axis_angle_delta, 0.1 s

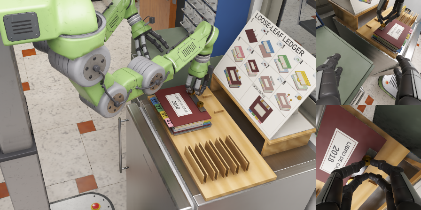R 569 47 89, -1 1 -100, 83 56 0, 10, tips 16 -14 145, 18 12 145, -18 6 145, -18 -5 145. L 490 300 120, 34 -64 -69, -81 -58 13, 126, tips 18 74 147, 18 -74 147, -18 -74 147, -18 74 147. Base. Camera -52 -977 1015, 31 69 -65, 93 -37 5

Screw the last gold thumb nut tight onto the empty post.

right position: -0.2 0.0 0.7; rotation: -0.65 -0.28 -0.70 0.6; gripper: 3.4; thumb: 0.2 -1.2 0.2; index: 0.0 1.5 0.2; middle: 0.0 2.0 0.2; ring: 0.0 -2.0 0.2
left position: 0.0 0.0 0.0; rotation: 0.20 -0.98 0.01 0.1
base: 0.0 0.0 0.0
